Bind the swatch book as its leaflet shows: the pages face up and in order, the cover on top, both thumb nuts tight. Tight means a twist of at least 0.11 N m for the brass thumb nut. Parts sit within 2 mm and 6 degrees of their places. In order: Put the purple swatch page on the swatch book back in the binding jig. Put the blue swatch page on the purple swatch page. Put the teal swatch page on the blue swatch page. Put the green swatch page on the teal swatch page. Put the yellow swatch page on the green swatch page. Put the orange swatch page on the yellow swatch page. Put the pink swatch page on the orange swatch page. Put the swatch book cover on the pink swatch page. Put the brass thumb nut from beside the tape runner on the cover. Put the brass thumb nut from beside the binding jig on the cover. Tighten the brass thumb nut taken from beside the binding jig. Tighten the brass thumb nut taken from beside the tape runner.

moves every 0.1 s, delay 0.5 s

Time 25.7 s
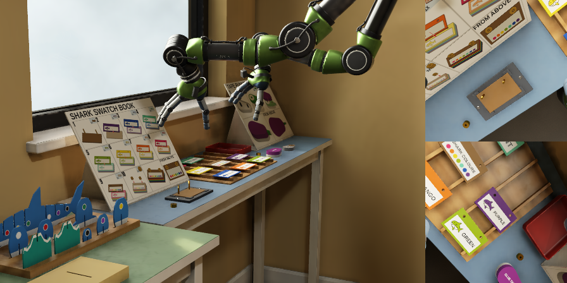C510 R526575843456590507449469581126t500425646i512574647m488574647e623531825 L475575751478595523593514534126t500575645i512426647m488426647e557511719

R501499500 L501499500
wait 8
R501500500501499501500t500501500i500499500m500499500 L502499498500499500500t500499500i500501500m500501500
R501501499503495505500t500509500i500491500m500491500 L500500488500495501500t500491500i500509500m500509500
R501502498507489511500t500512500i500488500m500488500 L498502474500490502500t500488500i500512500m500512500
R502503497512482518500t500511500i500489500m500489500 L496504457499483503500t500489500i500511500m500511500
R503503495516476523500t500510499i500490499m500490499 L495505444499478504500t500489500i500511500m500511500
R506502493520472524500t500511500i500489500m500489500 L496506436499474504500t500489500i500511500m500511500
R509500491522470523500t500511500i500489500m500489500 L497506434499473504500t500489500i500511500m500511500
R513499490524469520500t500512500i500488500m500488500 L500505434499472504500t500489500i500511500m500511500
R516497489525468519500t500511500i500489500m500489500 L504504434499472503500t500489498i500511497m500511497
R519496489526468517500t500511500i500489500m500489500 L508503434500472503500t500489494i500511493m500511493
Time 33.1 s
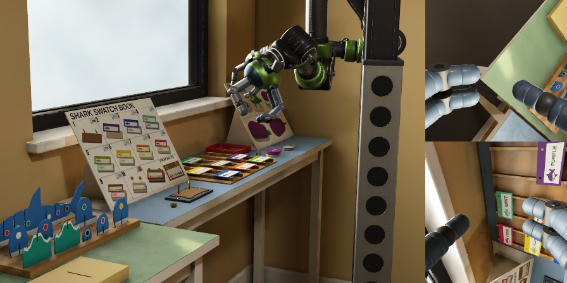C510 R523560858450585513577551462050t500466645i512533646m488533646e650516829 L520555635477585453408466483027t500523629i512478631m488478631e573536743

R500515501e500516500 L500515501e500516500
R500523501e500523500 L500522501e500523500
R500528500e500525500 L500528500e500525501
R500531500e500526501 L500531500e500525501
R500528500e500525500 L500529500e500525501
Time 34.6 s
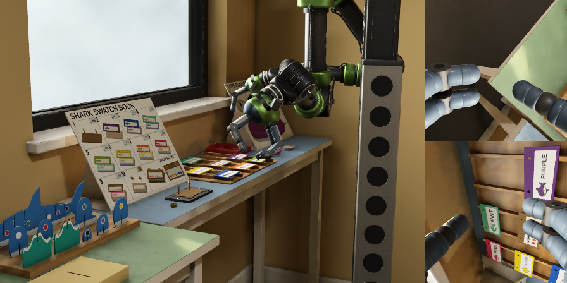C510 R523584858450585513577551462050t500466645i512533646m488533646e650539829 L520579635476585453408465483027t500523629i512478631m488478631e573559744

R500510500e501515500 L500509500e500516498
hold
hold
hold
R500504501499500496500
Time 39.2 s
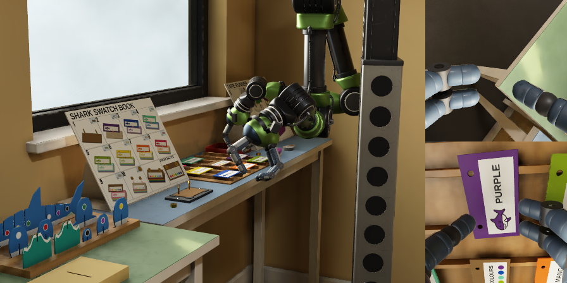C510 R520612850500600500591500459037t500473644i512527646m488527646e621568838 L520590635476585453408465483027t500523629i512478631m488478631e573572743

Rt500503501i500496501m500496501
Rt500503500i500496500m500496500
Rt500503499m500497499
Rt500506498i500495498m500495498
R502497506t500502499i500499499m500499499
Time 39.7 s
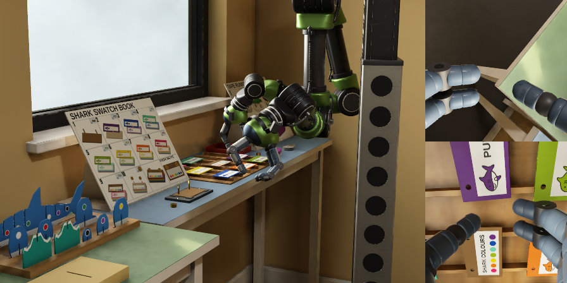C510 R518611843500600500591500459027t500478645i512522646m488522646e619568842 L520590635476585453408465483027t500523629i512478631m488478631e573572743

R505494513t500492501i500507500m500508501
R508495524501500506500t500484501i500515501m500515501
R512499532502500512500t500484501i500515501m500515501
R512501533502500507500
R510501529500500496500
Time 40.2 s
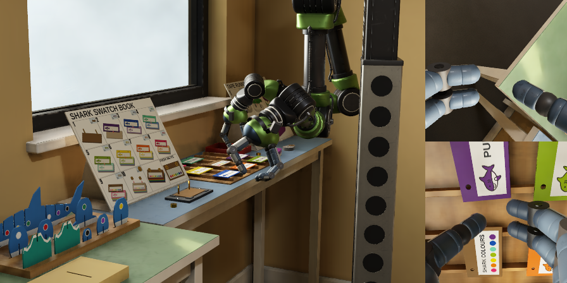C510 R518611843500600500591500459016t500484644i512517645m488517645e619568842 L520590635476585453408465483027t500523629i512478631m488478631e573572743

R505500520499500491500
R502500513499500493500
R501500507
hold
R502500501
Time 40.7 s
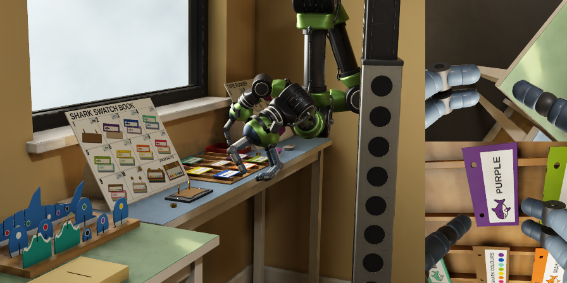C510 R522610855494600501591506459049t500467645i512533647m488532646e626566835 L520590635476585453408465483027t500523629i512478631m488478631e573572743

hold
hold
R500506498
R499513497
R498519495
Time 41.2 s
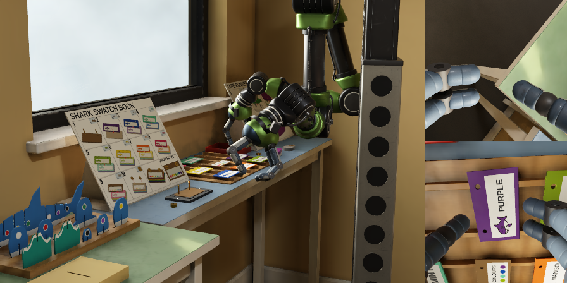C510 R523610859500600500591500459050t500466645i512533647m488533646e622567833 L520590635476585453408465483027t500523629i512478631m488478631e573572743

R498521494
R498520495
R499518498
R500511499
hold
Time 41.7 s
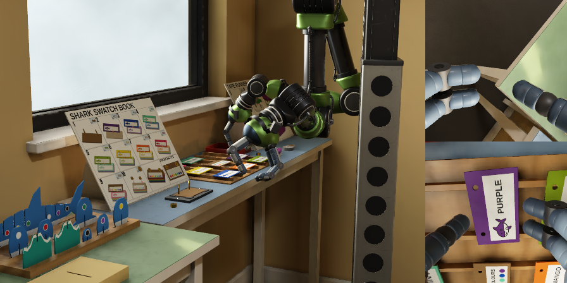C510 R522614858500600500591500459050t500466645i512533647m488533646e622567834 L520590635476585453408465483027t500523629i512478631m488478631e573572743

hold
Rt500500501i500499500
hold
R501502500499500499500m500499500
Rt500505499i500496499m500495499
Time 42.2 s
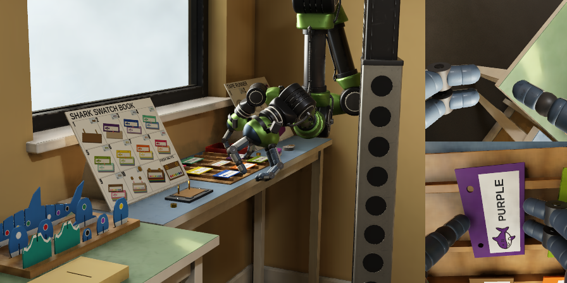C510 R522620857500600500591500459050t500466645i512534647m488533646e623567834 L520590635476585453408465483027t500523629i512478631m488478631e573572743

hold
R501502500t500506499i500495499
R501501500i500496500m500496500
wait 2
R501501500
hold
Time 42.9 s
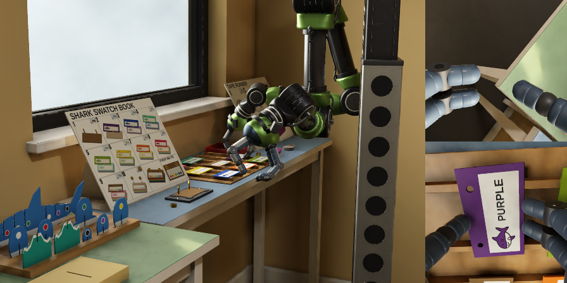C510 R522619857500600500591500459048t500467645i512532646m488532646e623567834 L520590635476585453408465483027t500523629i512478631m488478631e573572743

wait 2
R501501500
R501500500
hold
Rt500505499i500496499m500496499
Rt500505499i500495499m500495499
Rt500505499i500494499m500495499
Rt500506499m500494499
Rt500507499i500494499
Rm500494500
Rt500508498i500494499m500494499
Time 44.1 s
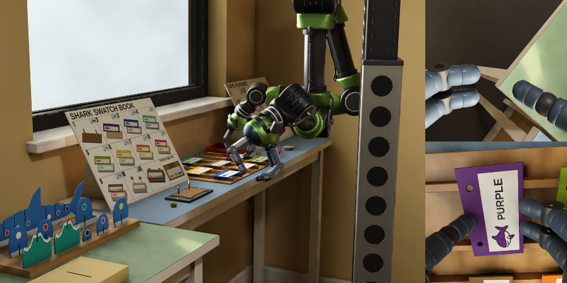C510 R522619856500600500591500459040t500471644i512528646m488528646e623567834 L520590635476585453408465483027t500523629i512478631m488478631e573572743

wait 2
R501489500
R499477496
R494473479
R490479460
R486489445500501500500
R484495438
R483499436500501500500
R483500435
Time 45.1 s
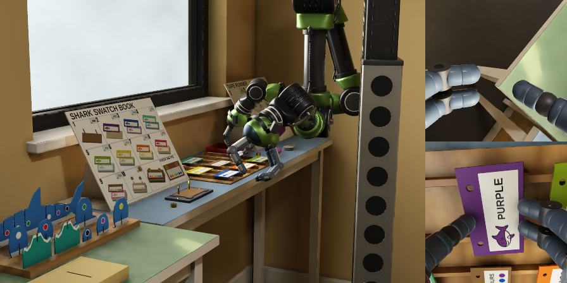C510 R521613854500600500591500459040t500471644i512528646m488528646e622567836 L520590635476585453408465483027t500523629i512478631m488478631e573572743

R483500435499501500500
R483500435499501500500
R483500435
R483500435
R483499435499501500500
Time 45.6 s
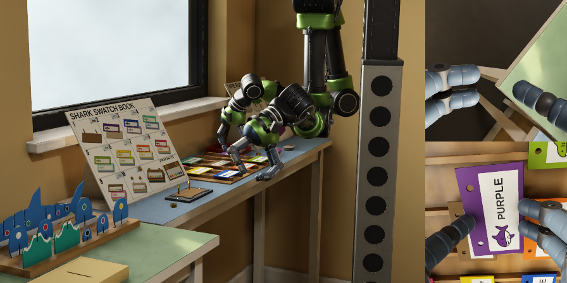C510 R514611828500600501591500458040t500471644i512528646m488528646e610570846 L520590635477585453408465483027t500523629i512478631m488478631e573572743

R483499435
R484499435
R484499435
R484499436499501500500
R483499436
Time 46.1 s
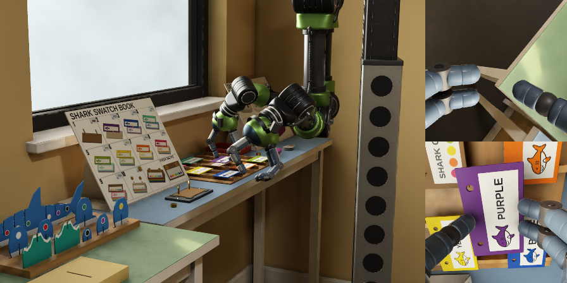C510 R506611798500600501590500456040t500471644i512528646m488528646e591573839 L520590635477585453408466483027t500523629i512478631m488478631e573572743

R483499436
R484499436
R484499436499501500500
R485499438
R486499445
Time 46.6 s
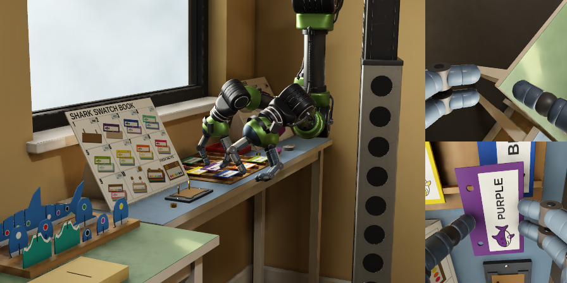C510 R498611769500600500589500455040t500471644i512528646m488528646e573569822 L520590635477585453408466483027t500523629i512478631m488478631e573572743

R489499455
R493499468
R495498479
R498498490
hold
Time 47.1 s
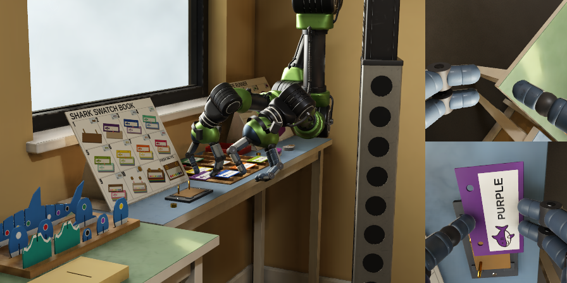C510 R490611741501600500589500454040t500471644i512528646m488528646e560558800 L520591634477585453408466483027t500523629i512478631m488478631e573572743

hold
hold
hold
hold
hold
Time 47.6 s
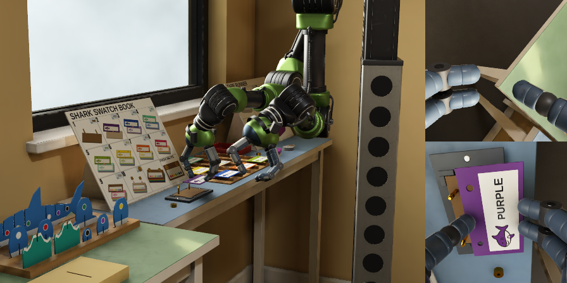C510 R488611731500600500589500454040t500471644i512528646m488528646e555551792 L520590635477585453408465483027t500523629i512478631m488478631e573572743

hold
R494500501
R487502502500501500500
R482504502
R482506503
R488506502
R495507501
R500509500
R501510501
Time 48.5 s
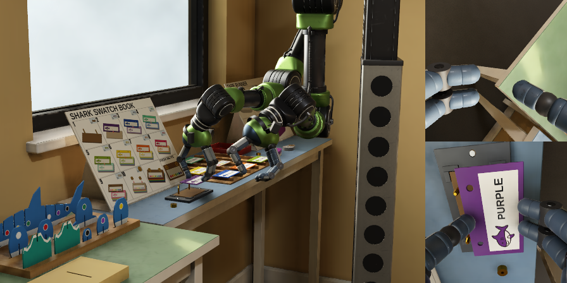C510 R484612731501600500589499454040t500471644i512528646m488528646e553549791 L520590635476585453408465483027t500523629i512478631m488478631e573572743

hold
R501503501
hold
hold
hold
